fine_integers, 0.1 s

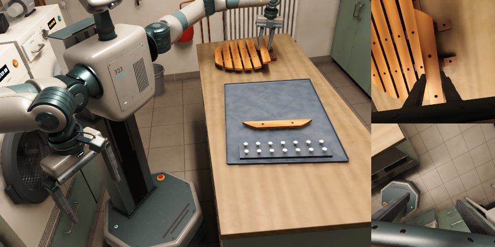R 403 -450 244, 0 0 -100, 0 -100 0, 128. L 329 785 93, -13 -8 -99, 87 47 -15, 39. Base. Camera 901 -672 791, -51 62 -60, 82 56 -12
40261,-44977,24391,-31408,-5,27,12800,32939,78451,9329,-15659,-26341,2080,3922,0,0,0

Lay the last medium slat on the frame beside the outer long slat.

40248,-44982,24346,-31404,-5,20,12800,29769,84253,8093,-14928,-26695,2138,2527,-2,11,-4
